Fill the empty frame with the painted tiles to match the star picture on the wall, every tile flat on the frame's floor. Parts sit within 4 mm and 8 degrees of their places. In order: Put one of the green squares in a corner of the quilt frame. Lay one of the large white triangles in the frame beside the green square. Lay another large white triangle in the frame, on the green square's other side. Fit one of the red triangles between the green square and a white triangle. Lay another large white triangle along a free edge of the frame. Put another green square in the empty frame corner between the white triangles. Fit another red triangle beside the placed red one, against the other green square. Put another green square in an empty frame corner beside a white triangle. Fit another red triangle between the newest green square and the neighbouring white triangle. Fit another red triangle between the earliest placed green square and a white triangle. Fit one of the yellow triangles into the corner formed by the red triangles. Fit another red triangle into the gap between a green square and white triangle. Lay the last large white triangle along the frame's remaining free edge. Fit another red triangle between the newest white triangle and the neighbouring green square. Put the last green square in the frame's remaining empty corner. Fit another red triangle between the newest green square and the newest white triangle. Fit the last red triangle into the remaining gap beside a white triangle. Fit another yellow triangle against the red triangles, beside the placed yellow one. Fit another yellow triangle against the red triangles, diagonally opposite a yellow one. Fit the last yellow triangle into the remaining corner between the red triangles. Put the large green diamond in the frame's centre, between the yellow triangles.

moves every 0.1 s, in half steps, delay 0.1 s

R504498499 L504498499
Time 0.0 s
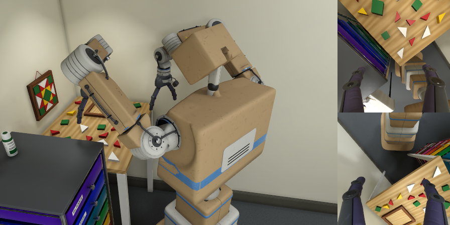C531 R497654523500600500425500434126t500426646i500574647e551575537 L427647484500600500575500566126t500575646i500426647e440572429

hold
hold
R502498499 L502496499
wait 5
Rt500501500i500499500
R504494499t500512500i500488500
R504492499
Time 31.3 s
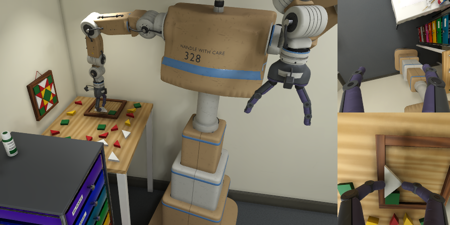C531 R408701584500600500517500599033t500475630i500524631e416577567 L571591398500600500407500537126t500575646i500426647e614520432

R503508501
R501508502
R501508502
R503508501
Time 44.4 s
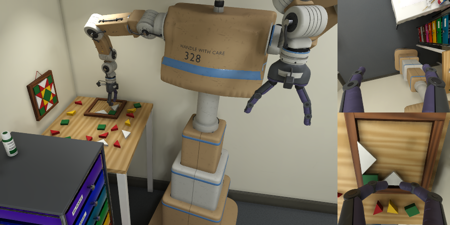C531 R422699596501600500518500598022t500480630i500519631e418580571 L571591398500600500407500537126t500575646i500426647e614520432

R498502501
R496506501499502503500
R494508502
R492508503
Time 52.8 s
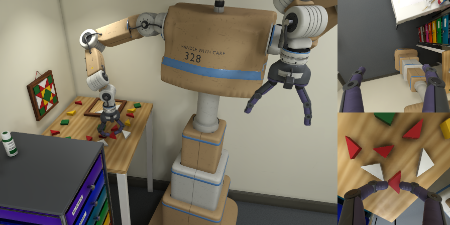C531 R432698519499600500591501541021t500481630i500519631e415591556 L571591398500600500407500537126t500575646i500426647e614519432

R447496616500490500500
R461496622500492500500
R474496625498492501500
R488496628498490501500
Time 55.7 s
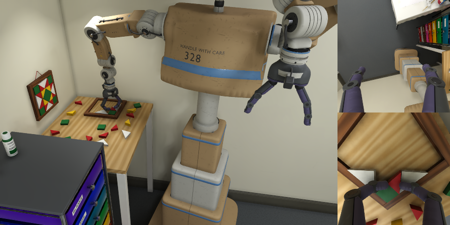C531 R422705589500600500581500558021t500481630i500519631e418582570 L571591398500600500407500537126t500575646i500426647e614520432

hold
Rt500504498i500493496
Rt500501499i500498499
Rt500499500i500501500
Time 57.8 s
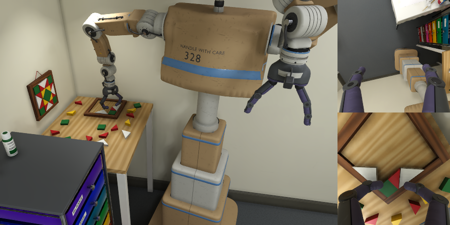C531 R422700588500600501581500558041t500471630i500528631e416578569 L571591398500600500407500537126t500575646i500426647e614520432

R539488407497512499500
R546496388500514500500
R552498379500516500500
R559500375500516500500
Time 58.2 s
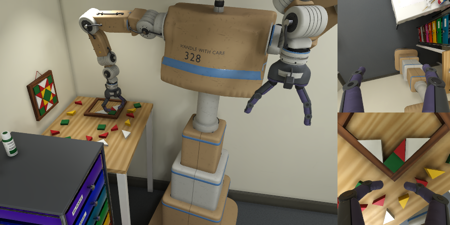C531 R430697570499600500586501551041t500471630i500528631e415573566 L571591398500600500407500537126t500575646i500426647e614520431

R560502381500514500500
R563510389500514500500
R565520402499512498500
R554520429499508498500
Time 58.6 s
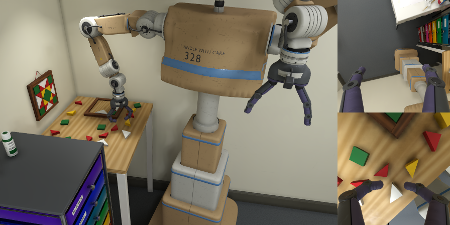C531 R442698544499600500591501541041t500471630i500528631e415581564 L571591398500600500407500537126t500575646i500426647e614520432

R536512460500506500500
R518504483
R508500497
R504498502
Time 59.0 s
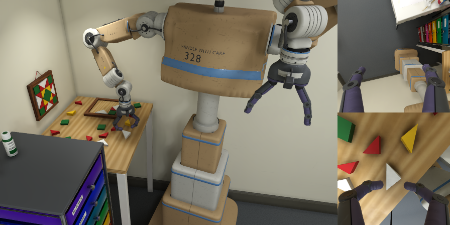C531 R450702534500600499593501537041t500471630i500528631e418592562 L571591398500600500407500537126t500575646i500426647e614520432

hold
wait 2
R503508501
R502520503
R502524503
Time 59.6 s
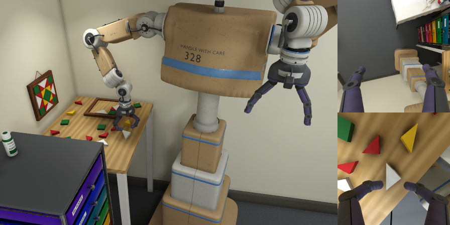C531 R450702534500600499593500537041t500471630i500528631e418593562 L571591398500600500407500537126t500575646i500426647e614520432

R501522502
R503518501
R503510501
R503504501
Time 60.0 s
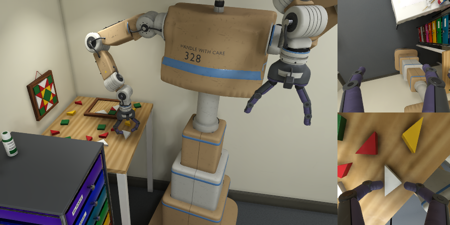C531 R450708534500600500593500537041t500471630i500528631e419597562 L571591398500600500407500537126t500575646i500426647e614520432

hold
hold
hold
Rt500507500i500495500
hold
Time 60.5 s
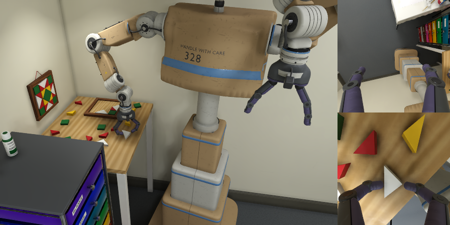C531 R450709534500600499593500537041t500471630i500528631e420598562 L571591398500600500407500537126t500575646i500426647e614520432

Ri500495500
Rt500498500i500499500
Rt500500498i500496498
Rt500501498i500494497
R501490502i500495498
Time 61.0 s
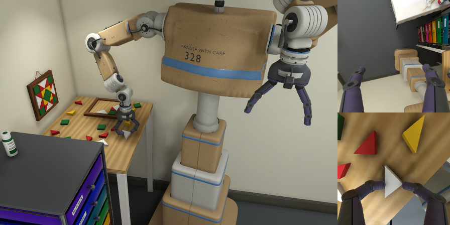C531 R450708534500600500593500537033t500475630i500524631e420598562 L571591398500600500407500537126t500575646i500426647e614520432

R501478502t500504499i500494498
R497464507500506500500t500505499i500493498
R486452519502516499500t500506498
R470456541502536499500i500491497
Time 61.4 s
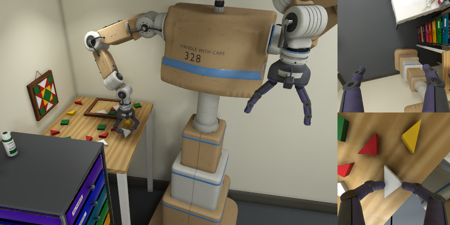C531 R450705534500600499594500535033t500474630i500524630e418594562 L571591398500600500407500537126t500575646i500426647e614520432

R451468571500560500500
R440482597500578500500
R438490613498586501500
R444496618498588501500
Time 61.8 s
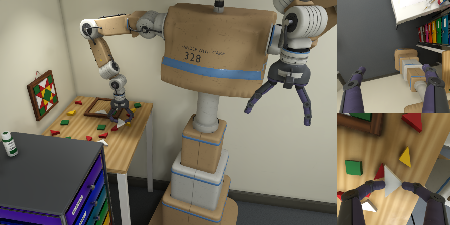C531 R440698548500600501600500496033t500475630i500524631e415579565 L571591398500600500407500537126t500575646i500426647e614520432

R449496622498588501500
R458496626500590500500
R470496625501592502500
R471498622501592502500
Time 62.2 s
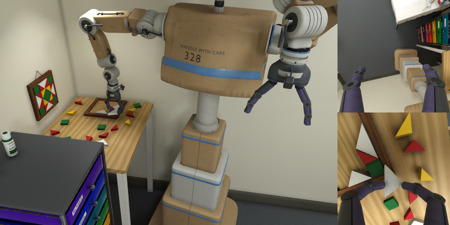C531 R429698573501600500578500437033t500475630i500524631e415573566 L571591398500600500407500537126t500575646i500426647e614520432

R460496620499590503500
R452500620498588501500
R451508614500584500500
R461512593501570502500
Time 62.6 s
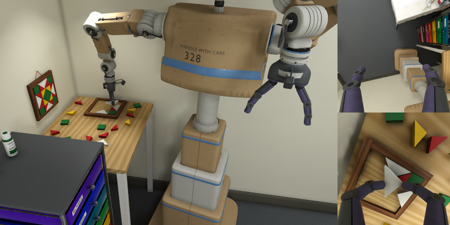C531 R420698598501600500522500403033t500475630i500524631e418579571 L571591398500600500407500537126t500575646i500426647e614520432

R473510564502550503500
R486506533502526503500
R495502515
R501498504501502502500
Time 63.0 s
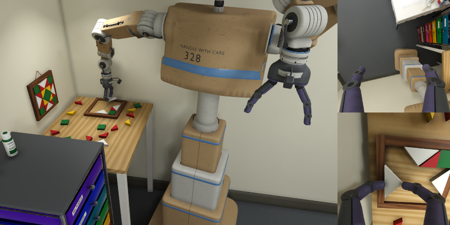C531 R413701612501600500485500401033t500475630i500524631e424588578 L571591398500600500407500537126t500575646i500426647e614520431

hold
hold
R501498502
hold
R503500501
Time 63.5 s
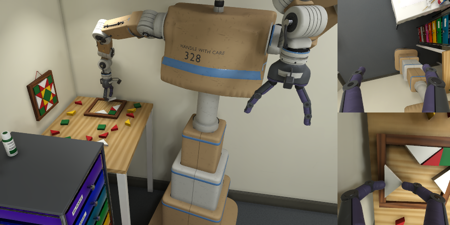C531 R413701613500600501484501401033t500475630i500524631e424588578 L571591398500600500407500537126t500575646i500426647e613520431

R502504499
R502508499498502501500
R503510501
R503512501
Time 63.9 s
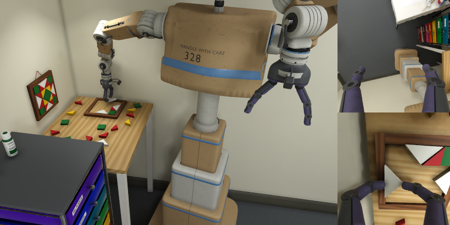C531 R413703613500600500483500401033t500475630i500524631e425589579 L571591398500600500407500537126t500575646i500426647e614520431

R503512501
R501508502
R502506503
R502504503
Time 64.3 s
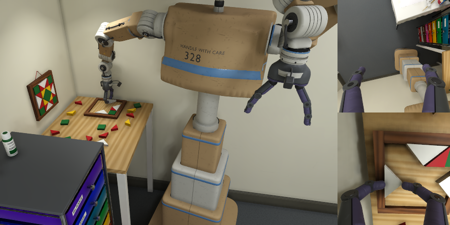C531 R413705613500600500483500401033t500475630i500524631e427592580 L571591398500600500407500537126t500575646i500426647e614520431

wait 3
Rt500503499i500495498
Rt500501500i500499500
Rt500498500i500502500
Rt500495500i500505500
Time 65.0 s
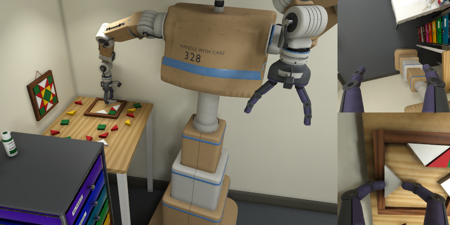C531 R413706613500600500483500401033t500475630i500524631e427593580 L571591398500600500407500537126t500575646i500426647e613520431

Rt500496500
hold
hold
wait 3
R503490501
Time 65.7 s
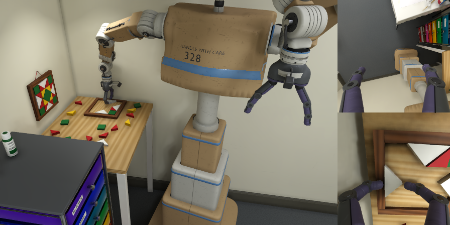C531 R413706613500600500483500401042t500470630i500529631e427593580 L571591398500600500407500537126t500575646i500426647e613520431

R503478501
R510464501500496500500
R525454498500492500500
R552458495500482500500
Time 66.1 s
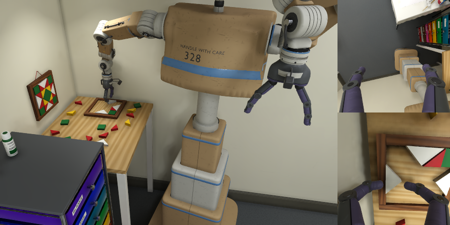C531 R414701613500600500485500401042t500470630i500529631e425589579 L571591398500600500407500537126t500575646i500426647e613520431

R584476490500472500500
R609492488499464498500e498502497
R620500486499460498500
R624508485499458498500
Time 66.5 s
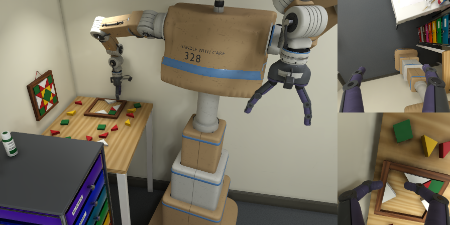C531 R432697611500600500507500400042t500470630i500529631e422584577 L571591398500600500407500537126t500575646i500426647e614520432

R617518488500460500500
R599522490498466501500
R565516493500476500500
R537508495499488498500
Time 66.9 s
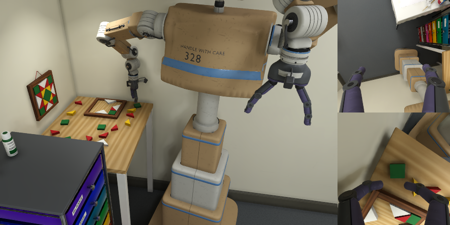C531 R454701608500600500532500405042t500470630i500529631e427591581 L571591398500600500407500537126t500575646i500426647e613520432

R516502499
hold
hold
hold
R503508501
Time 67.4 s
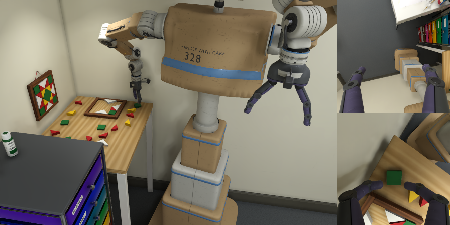C531 R457702608500600500535500407042t500470630i500529631e429593582 L571591398500600500407500537126t500575646i500426647e613520432

R502520499501498502500
R502526499
R503524501500500500500
R503516501
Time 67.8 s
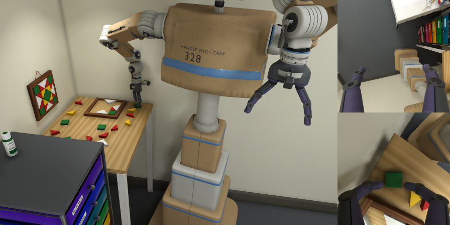C531 R457705608500600500536500407042t500470630i500529631e431595583 L571591398500600500407500537126t500575646i500426647e613520432

R503510501
hold
hold
hold
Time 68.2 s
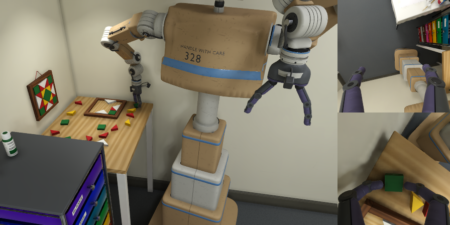C531 R457708608500600500536500407042t500470630i500529631e432597583 L571591398500600500407500537126t500575646i500426647e613520432

Rt500507500i500495500
hold
R503498501i500495500
Ri500495500
Rt500499499i500496499
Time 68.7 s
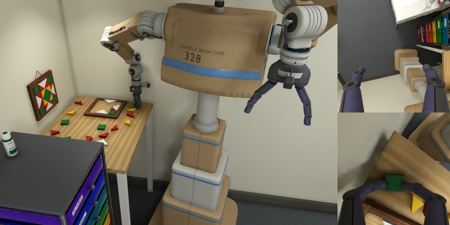C531 R457708608500600500536500407033t500476631i500525631e432597583 L571591398500600500407500537126t500575646i500426647e613520432

Rt500501498i500494497
Rt500504497i500492496
hold
R503490501t500507498i500492497
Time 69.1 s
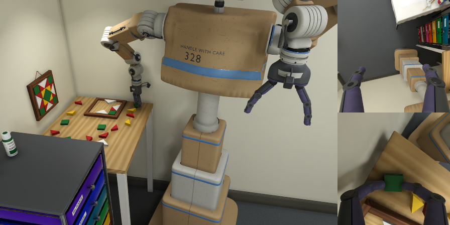C531 R457708608500600500536500407033t500474630i500524631e432597583 L571591398500600500407500537126t500575646i500426647e613520432

R503478501
R495464503500504500500
R481454503500510500500t500506497i500491496
R454454504498524501500
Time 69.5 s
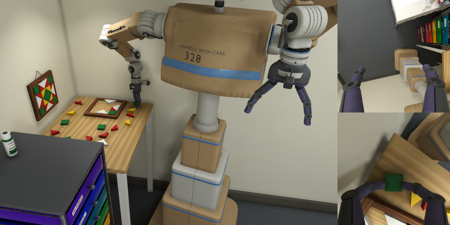C531 R456703608500600500534500406033t500475631i500524631e430594582 L571591398500600500407500537126t500575646i500426647e613520432

R425468509498540501500
R404486511500552500500
R400502511500554500500
R413508510500546500500
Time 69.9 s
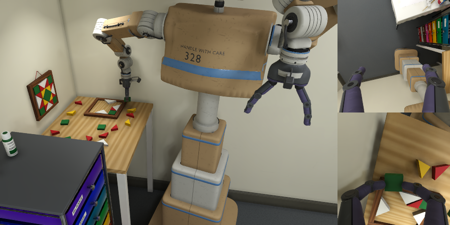C531 R440699609500600500505500400033t500475631i500524631e424587579 L571591398500600500407500537126t500575646i500426647e613520432

R441508508500532500500
R469506504500518500500
hold
R498498501501502502500
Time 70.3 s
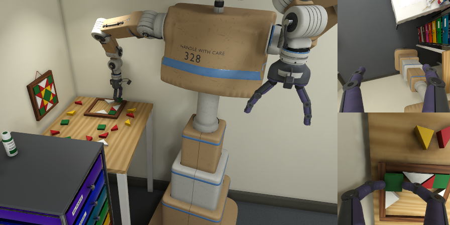C531 R428701610501600500484500401033t500475631i500524631e423586578 L571591398500600500407500537126t500575646i500426647e613520432

hold
R503498501
R503500501
R504504502
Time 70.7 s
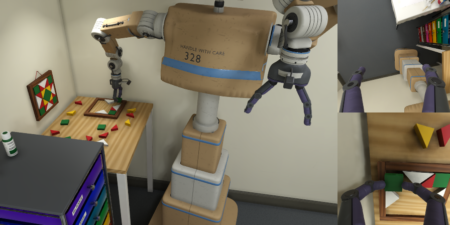C531 R428701610500600500484500401033t500475631i500524631e423586578 L571591398500600500407500537126t500575646i500426647e613520432

R501508502
R503510501
R503510501
R503510501
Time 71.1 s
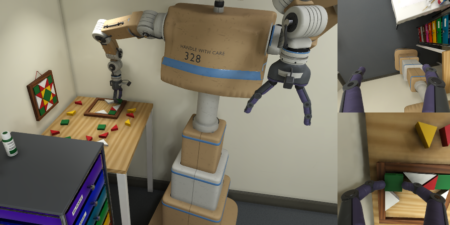C531 R428703610500600500484500401033t500475631i500524631e424588578 L571591398500600500407500537126t500575646i500426647e613520432

R503510501
R504508502
R504504502
R504502502
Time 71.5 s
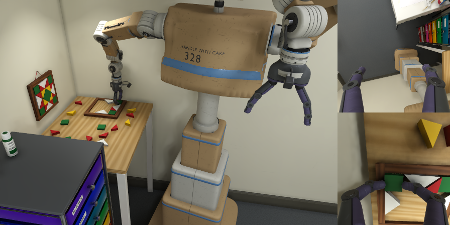C531 R428705611500600500484500401033t500475631i500524631e425590579 L571591398500600500407500537126t500575646i500426647e613520432

hold
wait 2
Rt500503498i500495498
Rt500499500i500499500
Rt500498500i500502500
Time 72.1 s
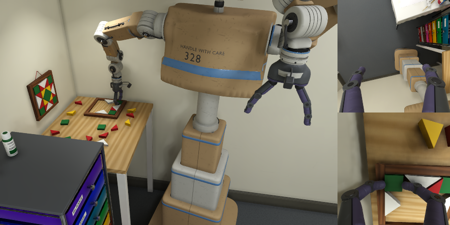C531 R428706611500600500484500401033t500475630i500524631e426590579 L571591398500600500407500537126t500575646i500426647e613520432

Rt500496500i500504500
Rt500497500
hold
R503498501
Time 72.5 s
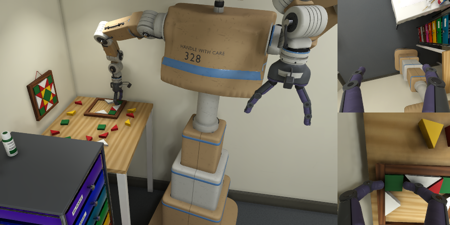C531 R428706611500600500484500401039t500472630i500527631e426590579 L571591398500600500407500537126t500575646i500426647e613520432

hold
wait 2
R503490501
R503478501
R507466496498502501500
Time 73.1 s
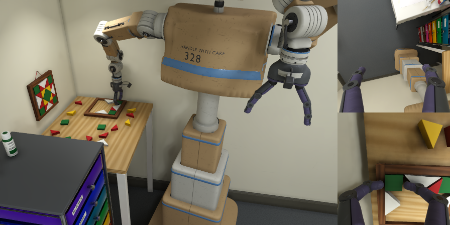C531 R428705611500600500484500401040t500471630i500528631e425590579 L571591398500600500407500537126t500575646i500426647e613520432

R513454487500506500500
R527458468500510500500
R542478444500516500500
R556494425497520499500
